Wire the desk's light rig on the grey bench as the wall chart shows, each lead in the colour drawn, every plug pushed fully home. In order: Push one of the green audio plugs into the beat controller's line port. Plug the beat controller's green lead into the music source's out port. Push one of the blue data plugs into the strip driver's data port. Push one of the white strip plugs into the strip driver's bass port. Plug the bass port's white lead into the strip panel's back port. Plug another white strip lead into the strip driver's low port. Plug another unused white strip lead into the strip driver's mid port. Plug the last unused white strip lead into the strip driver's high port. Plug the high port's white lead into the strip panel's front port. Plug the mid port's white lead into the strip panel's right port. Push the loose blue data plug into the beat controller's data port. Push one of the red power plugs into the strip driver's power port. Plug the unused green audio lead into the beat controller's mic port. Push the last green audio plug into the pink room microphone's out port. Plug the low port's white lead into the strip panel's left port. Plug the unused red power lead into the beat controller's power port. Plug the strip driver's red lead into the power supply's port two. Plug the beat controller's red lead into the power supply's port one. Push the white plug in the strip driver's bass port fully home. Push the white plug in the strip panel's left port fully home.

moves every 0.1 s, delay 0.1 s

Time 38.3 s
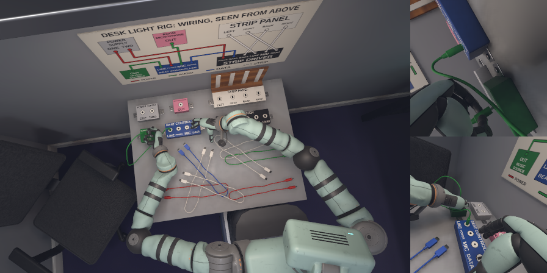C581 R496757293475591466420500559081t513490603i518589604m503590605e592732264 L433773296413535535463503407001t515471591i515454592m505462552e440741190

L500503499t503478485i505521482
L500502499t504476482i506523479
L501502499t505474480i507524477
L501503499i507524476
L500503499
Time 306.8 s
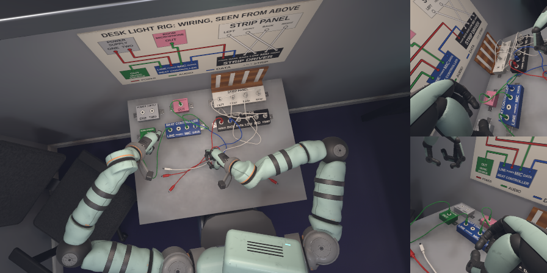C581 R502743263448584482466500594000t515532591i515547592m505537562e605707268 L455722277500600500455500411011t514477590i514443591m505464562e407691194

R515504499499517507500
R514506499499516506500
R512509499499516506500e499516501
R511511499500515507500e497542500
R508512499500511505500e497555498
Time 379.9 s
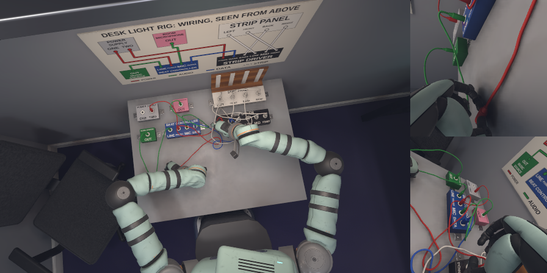C581 R515755294500600500419500559011t514522590i515556592m506536562e604716258 L460786252465587465571500430001t514472590i520453592m505463557e432707232

Lt503491496m500500498
L500499499t503489495i498511493m500500498
L500494499t504483491i499515489m500500498
L500486500i500516488m500499498
L498475501499503500500t504481489i503518487
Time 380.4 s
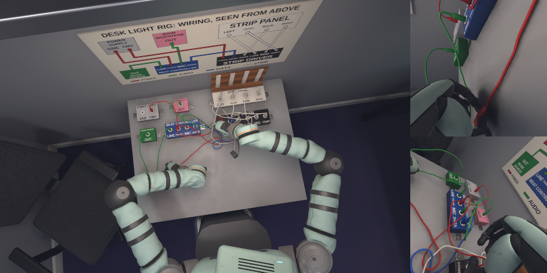C581 R515756295500600500419500559011t514522590i515556592m506536562e604716258 L460785252465587465571500430002t514472590i516453592m505463554e432707232

L494467502498505501500i503518488
L489465505498508503500t503483490i503516490
L485468509497510504500t503481488i504517488
L481472511497510504500e481497485
L478474512498510504500e478502483
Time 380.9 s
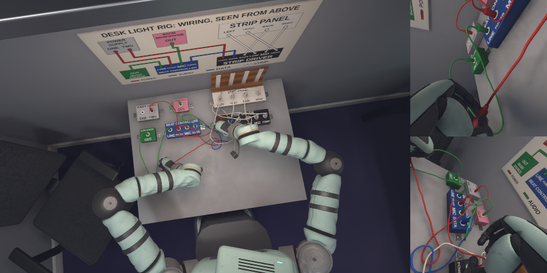C581 R515755294500600500419500559011t514522590i515556592m506536562e604716258 L454768256457584467561500421002t516472591i515453592m505462553e427696226

L475477513498511504500e479502482
R500498499 L474479514498511504500
L474481514498510504500
L473482514499510504500
L472483514499510504500
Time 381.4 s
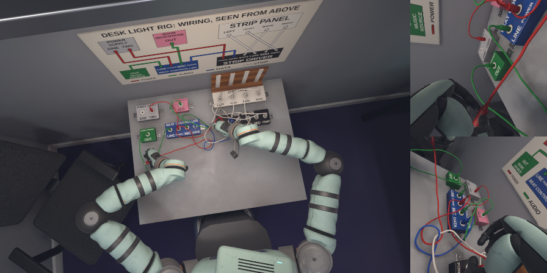C581 R515755295500600500419500559011t514522590i515556592m506536562e604716258 L439757264446580473544499410002t516472591i515453592m505462553e415697216

L472484514499510504500
L472485514499510504500
L472486514499509503500
L477489511500508503500
L484492507500506502500
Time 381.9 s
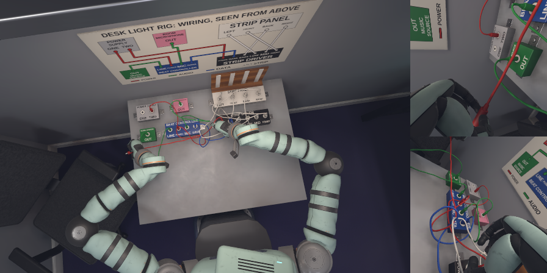C581 R515755295500600500419500559011t514522590i515556592m506536562e604716258 L423749273437575481528499404001t517472590i515453592m505462553e407700206

L492495503500503501500
hold
hold
Lt500482489
hold
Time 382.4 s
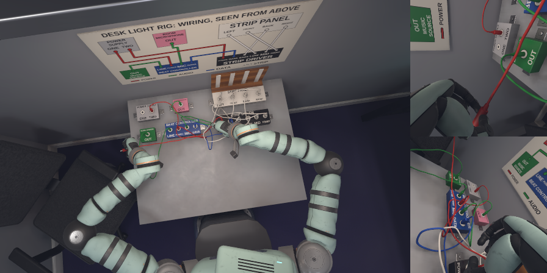C581 R515756295500600500419500559011t514522590i515556592m506536562e604716258 L420748275435574484524499403002t517472590i515453592m505462553e405700203

hold
hold
L496498501500500503500
L489497504500501506500
L485497506499501507500
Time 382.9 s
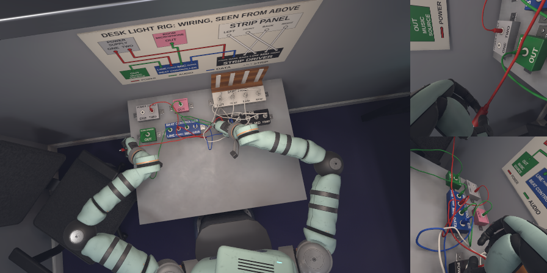C581 R515755295500600500419500559011t514522590i515556592m506536562e604716258 L418748275433572484523500403002t516472590i515453592m505462553e405700203

L482496506498501508500
L481496507498502509500
L482496507499502509500
L484497505499501508500
L487497504499501506500
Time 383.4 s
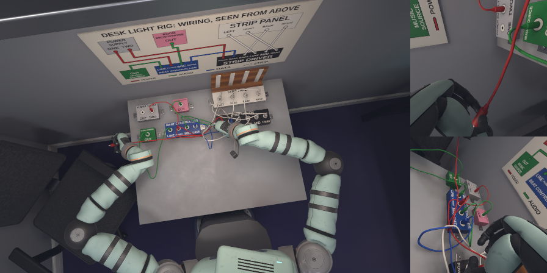C581 R515756295500600500419500559011t514522590i515556592m506536562e604716258 L407746280422561484521500402001t516472590i515453592m505462553e405702204

L494497502
hold
L501498499500500501500
hold
hold
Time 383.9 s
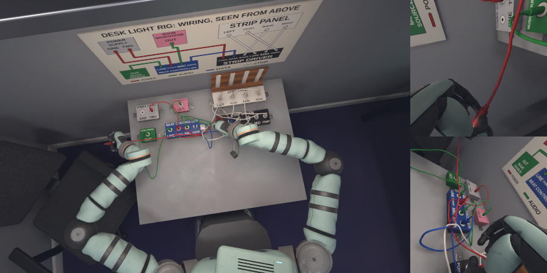C581 R515755295500600500419500559011t514522590i515556592m506536562e604716258 L405746281420557483520500402001t516472590i515453592m505462553e405703204

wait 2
L502497504501500496500t500481489i504518487
L504497510502499491500t500481488i504518486
L506497515503498487500
L507497517504497484500
L507497517505497482500
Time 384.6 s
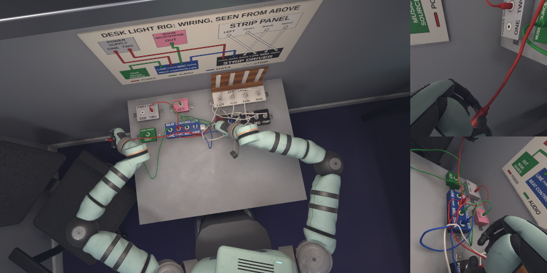C581 R515755295500600500419500559011t514522590i515556592m506536562e604716258 L406746285427567484522500402001t514471590i516453592m505462553e406703205

L507497516505497482500
L507497515505497483500
L507498515505498483500
L507498514506498482500
L506498514506497482500
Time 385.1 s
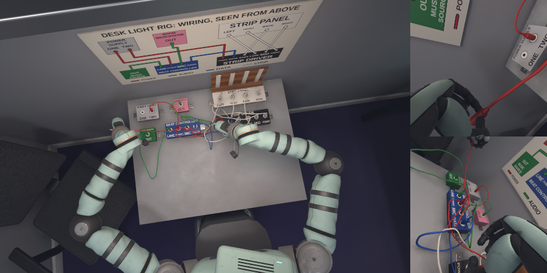C581 R515755295500600500419500559011t514522590i515556592m506536562e604716258 L410746295455588486528500404000t512471590i516453592m505462553e408703209

L506499513506497483500
L506500513506497483500t506482490
L506499512507497483500
L505499511507497483500
L505500511507497483500
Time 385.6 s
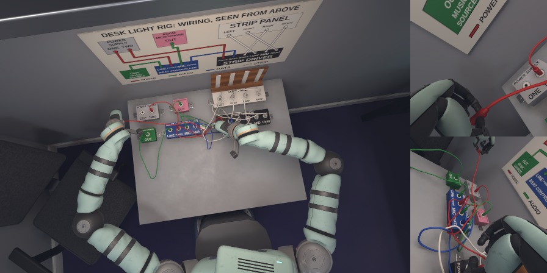C581 R515756295500600500419500559011t514522590i515556592m506536562e604716258 L415747303487599495534500406000t512471590i516453592m505462553e409706210

L505500511507497484500
L505501510507497484500
L505501510507497483500e501507503
L505502510508497483500
L504502510508497483500
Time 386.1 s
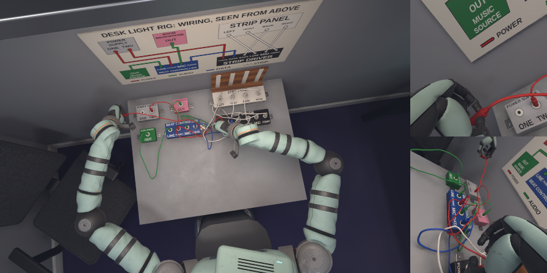C581 R515756295500600500419500559011t514522590i515556592m506536562e604716258 L418749310519598508539499408001t512471590i516453592m505462553e409709211

L504503509508497483500
R499497498 L505504508508497484500
R491493498500503500500 L505505507508497484500
R480488497500506500500 L504506507509497484500
R466488495500508500500 L504508507509497484500
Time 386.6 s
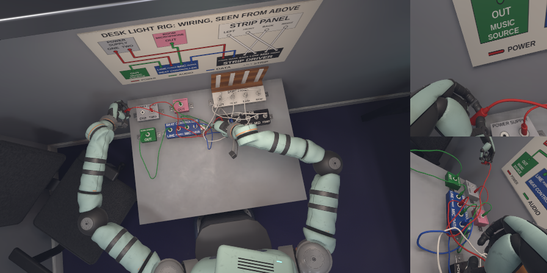C581 R513754294500600500420500560011t514522590i515556592m506536562e602716258 L421751316548585523544499410001t512471590i516453592m505462553e408716210

R455491494500510500500 L504510507509497484500
R450495494501511500500 L505511506509497484500
R448498493501511500500 L506512505509497484500
R449502493501511501500 L506514504510497484500
R453506494501511501500 L506516503510497484500
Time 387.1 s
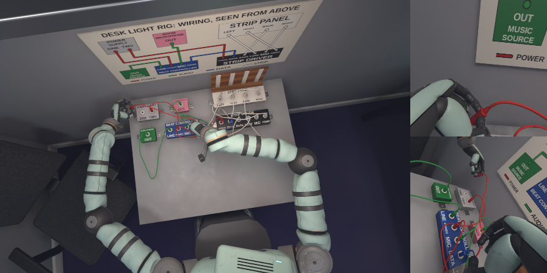C581 R489751292501600499433501574011t514522590i515556592m506536562e577711259 L424757321569561538549499413001t512471590i516453592m505462553e408728209

R465509495501510501500 L505519503510497484500
R478509496501507501500 L505521502509497485500
R491506498 L505519500507497490500t506481490i504518486
R499501499501501501500 L504515499504498494500
L503508499
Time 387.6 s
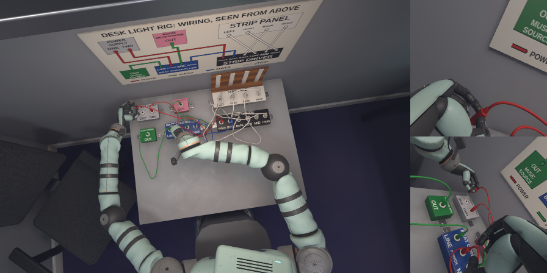C581 R471756290501600500444501583011t514522590i515556592m506536562e558712255 L425767323579534550554500416001t513471590i516453592m505462553e414747208

L503501499501500499500
hold
hold
hold
hold
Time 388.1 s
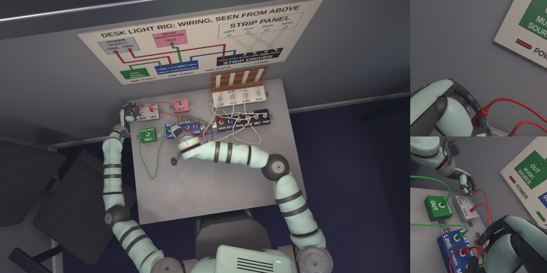C581 R471756290500600500445500583011t514522590i515556592m506536562e558712255 L426770323580531551554500416001t514471591i515453592m505462553e416750209

L503496498
R502498499
hold
hold
L504500498501495498500
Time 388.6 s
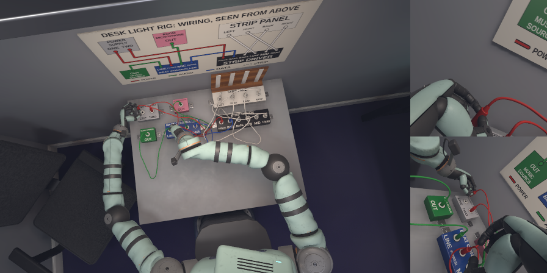C581 R472756290500600500445500583011t514522590i515556592m506536562e558712255 L426769323580531551554500416001t515471591i515453592m505462553e416750208

L506504497502491496500
L506505496502490495500
L506505497502491496500
L505502498502495498500
L503499498501498499500
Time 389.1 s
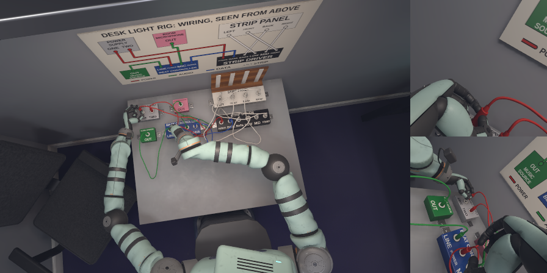C581 R472756290500600500445500583011t514522590i515556592m506536562e558712255 L428772323574524563565498424001t515471591i515453592m505462553e414752205

hold
hold
L501499499
L501500499
L501500499
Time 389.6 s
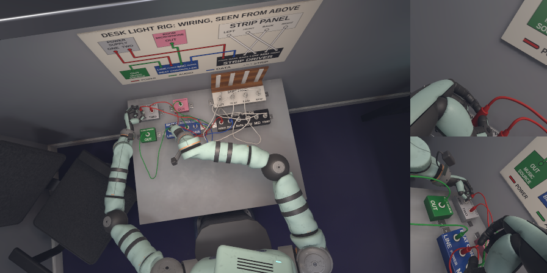C581 R472756290500600500445500583011t514522590i515556592m506536562e558712255 L428773323573523564566498425001t515471591i515453592m505462553e414752204

L501500499
L502501498
L502501498
L501501499
hold
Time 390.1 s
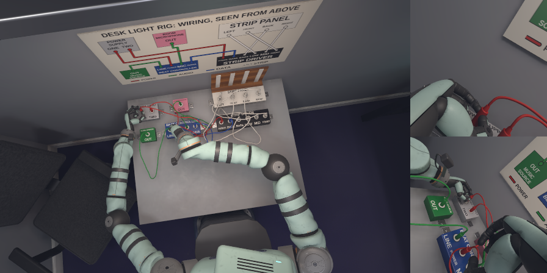C581 R472756290500600500445500583011t514522590i515556592m506536562e558712255 L428774323573523564566498425001t515471591i515453592m505462553e415754204

hold
L502499498
hold
hold
L502500497t502482489i504517488
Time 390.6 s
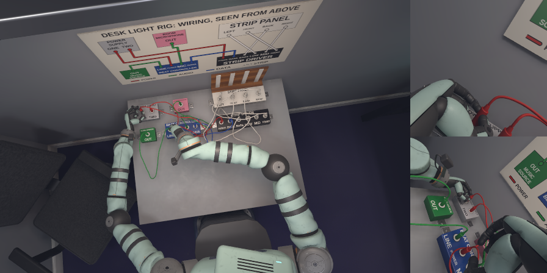C581 R472756290500600500445500583011t514522590i515556592m506536562e558712255 L428774323573523564567498425001t516471591i515453592m505462553e415755204

L501501497
L501501497
L502501497
hold
L502501498499500500500
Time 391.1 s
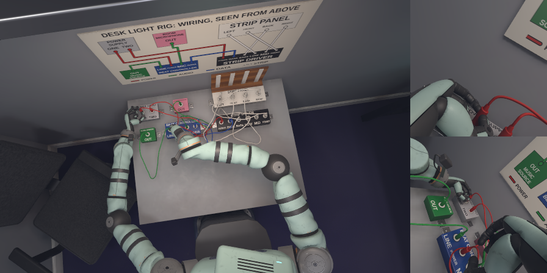C581 R472756290500600500445500583011t514522590i515556592m506536562e558712255 L428775323573523565567498425001t516471591i516453592m505462553e415755204

hold
hold
L503500498497500503500
L503500498495500505500
L502499498495500506500
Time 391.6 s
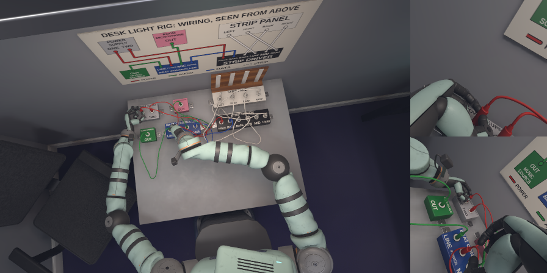C581 R472756290500600500445500583011t514522590i515556592m506536562e558712255 L428775323572525564567498425001t516471591i516453592m505462553e414752204

L501500497495500506500
L500500496496500504500
hold
hold
hold
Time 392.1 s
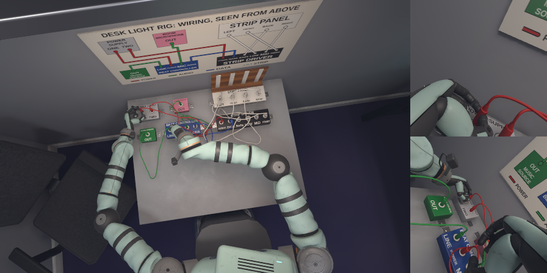C581 R472756290500600500445500583011t514522590i515556592m506536562e558712255 L428775322570535562567498426001t516471591i516453592m505462553e410741207

L501502497501500500500t503476483i506523480
L501503497502500500500t503474480i506524477
L501504496502500500500
L501505496502500500500i506525477
L501506497502500500500
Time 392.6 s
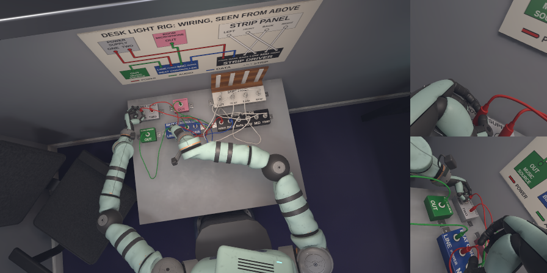C581 R472756290500600500445500583011t514522590i515556592m506536562e558712255 L428775322570533563567500426001t516471591i516453592m505462553e411745206

L501505497502500500500i506525476
L501505496
L501506497
L501507497500500501500
L501507497
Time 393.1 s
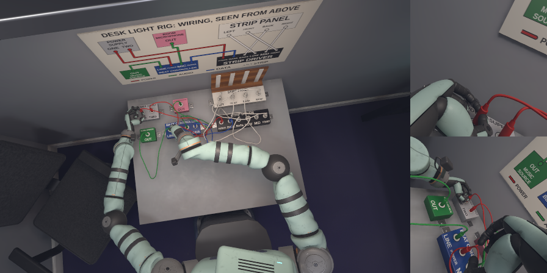C581 R472756290500600500445500583011t514522590i515556592m506536562e558712255 L428776322570530564567503426000t516470591i516452593m505462553e413751204

L501507497
L500507497
L501505497
L501506497
hold
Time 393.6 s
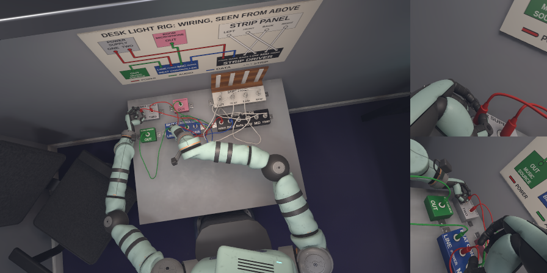C581 R472756290500600500445500583011t514522590i515556592m506536562e558712255 L428777322570530564567504426000t517470590i516452593m505462553e414753204

L501507497
hold
hold
R507491495500501500500 L501502498t500486492i502516490
R515483489500502499500e516485504 L501498499t499500500i500501500
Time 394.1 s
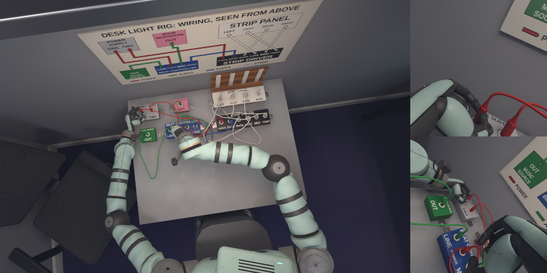C581 R472756290500600500445500583011t514522590i515556592m506536562e558712255 L428777322570530565567504426000t518470590i516452593m505462553e415754204

R529480488499504499500 L502497499t500501500i500499500
R542480488499506500500 L502495499t500501500i499498500
R549483490500507500500 L501485497498500499500t500501500i499498500
R552487492500507500500 L500472494497500497500t500502499i500497499
R552489494499506499500 L498459487t499508500i499491499m500501503
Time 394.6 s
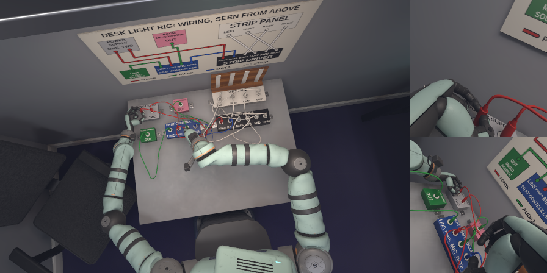C581 R488747285500600501452499588011t514522590i515556592m506536562e575704258 L428775322570531564567502426004t517473591i515450593m505462553e411748204

R551491494499506499500 L498452481499501501500t498507500i499492499m500500505
R552493495499506499500 L500453475495505506500t498504500i499495499m500500505
R553495496499506499500 L502457472491509510500t498501500m500500505
R553496497499506499500 L504464472490510512500m500500504
R552496498499506499500 L506471472490510513500m500501504
